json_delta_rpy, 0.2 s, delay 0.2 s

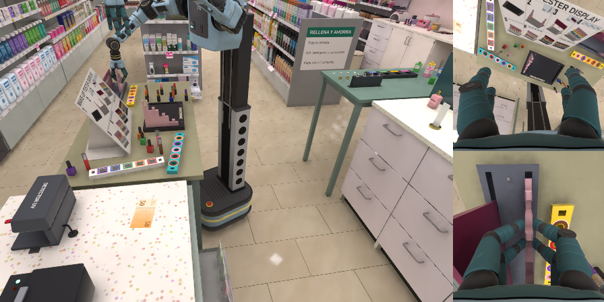R 435 -497 970, 0 0 -100, -93 37 0, 3, tips 19 -9 130, 19 10 131, -19 10 131, -19 -9 130. L 502 87 1382, 0 0 -100, 0 -100 0, 112, tips 19 66 131, 19 -66 131, -19 -66 131, -19 66 131. Base. Camera 737 1251 1610, -44 -69 -58, -85 52 3

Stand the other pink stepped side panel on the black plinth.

{"right": {"grip": 0.00}}
